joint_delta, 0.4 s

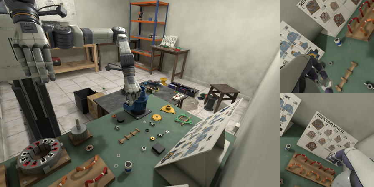R joints 141 -2 -111 104 -81 66 -79, 440 115 387, 0 1 -100, 100 0 0, 96, tips 15 -12 123, 21 106 124, 4 106 125, -13 107 122, -28 104 102. L joints 67 97 -84 119 77 -37 11, 438 421 167, 0 0 -100, -96 28 0, 10, tips 18 -29 106, 18 -64 108, 6 -44 65, -10 -42 57, -22 -41 52. Torso joints 706. Base. Camera 920 115 537, -69 54 -48, 59 81 6

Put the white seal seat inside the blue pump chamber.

R500499499500499500501500r500500500 L559632464456716484249490t500498499i500504498m500500500r500500500l501501501 T501 B500500500
